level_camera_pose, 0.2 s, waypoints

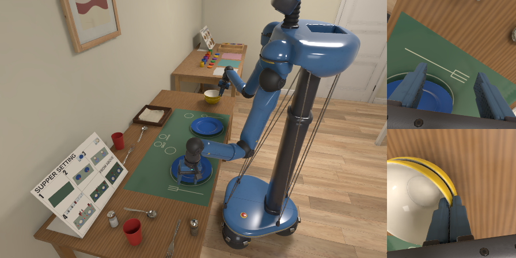R 231 870 1810, -25 97 0, 93 24 -26, 6. L -36 818 762, -17 98 4, -97 -16 -18, 69. Base. Camera 1719, 0 56 83, 100 1 0
R558718703475597500593524474006 L491704440483598504403484482069 B500500500

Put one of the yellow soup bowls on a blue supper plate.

R558716703476597499594523473000
